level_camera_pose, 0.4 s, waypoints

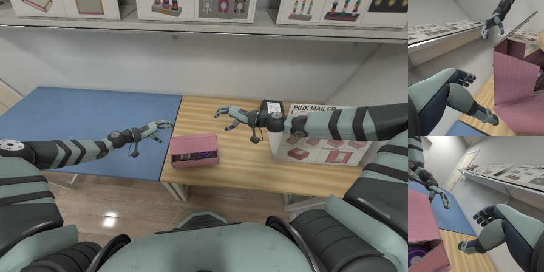R 75 435 371, -58 80 15, -61 -55 57, 56, tips 13 5 104, 18 74 105, 4 73 105, -10 74 102. L -187 538 386, 59 77 25, -60 62 -51, 81, tips 12 10 103, 17 -89 104, 3 -90 105, -11 -89 102. Base. Head -6 55. Camera 674, 0 82 57, 100 0 0
R519609343442580515439445557056t500500500i500500500m500500500r500500500 L453635347559577525440562449081t500500500i500500500m500500500r500500500 B500500500 E500500

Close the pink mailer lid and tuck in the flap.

R505604339464592518441463572056m500499500 L452645356540587528432549446081t500501500
